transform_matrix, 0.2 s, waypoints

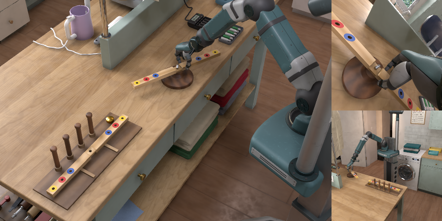R 700 -33 68, 1 -3 -100, 100 -3 1, 21, tips 15 21 125, 15 71 125, 6 44 74. Camera -441 1053 1358, 53 -46 -71, -65 -76 1
matrix: 0.029 1.000 0.005 0.700 0.999 -0.029 -0.033 -0.033 -0.033 0.006 -0.999 0.068; gripper: 0.021; thumb: 0.015 0.021 0.125; index: 0.015 0.071 0.125; middle: 0.006 0.044 0.074

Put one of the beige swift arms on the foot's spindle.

matrix: -0.209 0.977 0.049 0.709 0.954 0.215 -0.210 -0.034 -0.216 0.003 -0.976 0.068; gripper: 0.019; thumb: 0.015 0.024 0.124
